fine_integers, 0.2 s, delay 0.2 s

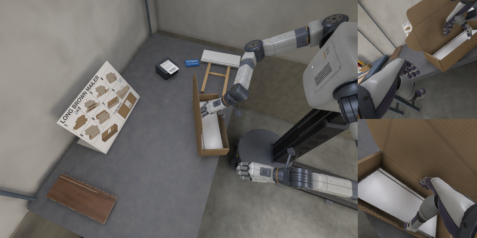R 541 138 91, 1 1 -100, 96 26 1, 96, tips 15 -18 119, 21 113 119, 4 114 122, -13 113 119, -28 106 101. L 353 399 121, 26 -18 -95, -97 -1 -26, 45, tips 15 -17 124, 21 -77 125, 4 -77 125, -13 -78 122, -27 -80 109. Base. Camera 610 689 982, 10 -49 -86, -98 -19 0
54139,13753,9126,19022,24939,208,9600,1549,-1805,11929,2094,11335,11918,439,11390,12208,-1277,11254,11925,-2824,10592,10107,35314,39943,12056,-21347,21742,-4787,4467,1520,-1723,12401,2084,-7693,12525,420,-7687,12524,-1263,-7756,12158,-2727,-7970,10926,0,0,0

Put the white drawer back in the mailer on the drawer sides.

51758,5149,12467,18994,25017,50,9587,1500,-2212,11776,2094,11636,11817,439,11635,11958,-1278,11832,11506,-2824,11317,9590,35315,39893,12064,-21347,21740,-4774,4454,1527,-1672,12379,2082,-7698,12523,419,-7635,12520,-1265,-7804,12151,-2730,-7954,10928,-2,5,0
